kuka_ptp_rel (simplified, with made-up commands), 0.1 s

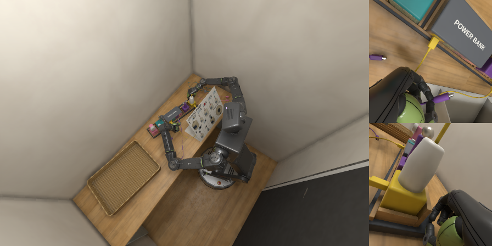R joints 66 64 -87 70 149 -43 -79, 541 -344 23, 14 31 -94, 64 70 32, 0, tips 17 37 107, 19 57 108, 7 43 75, -10 40 66, -21 39 59. L joints 63 26 -59 84 96 -87 99, 458 -3 125, -53 -79 -31, -34 -14 93, 0, tips 16 -37 106, 19 -51 108, 7 -45 63, -10 -43 56, -22 -42 51. Torso joints 446. Base. Camera 42 524 1449, 26 -37 -89, -88 -46 -7

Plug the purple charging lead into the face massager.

R: PTP_REL {A1 0.03, A2 0.02, A3 -0.03, A4 0.06, A5 -0.02, A6 0.04, A7 0.03}
L: PTP_REL {A1 0.96, A2 -3.66, A3 -1.19, A4 -2.91, A5 -0.72, A6 -0.39, A7 3.95}
